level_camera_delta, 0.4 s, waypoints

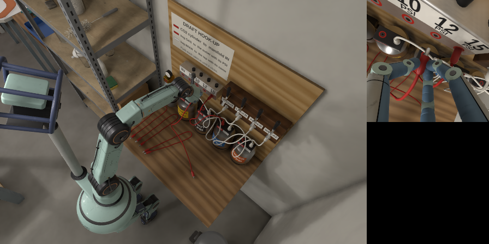R 82 1049 753, 37 84 40, 72 1 -70, 6, tips 0 -23 145, 6 1 148, -3 2 147. Base. Camera 1444, 0 87 49, 100 0 0

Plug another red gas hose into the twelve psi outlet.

R502510502501500500521t500520490i467484472m529483474 B500500500
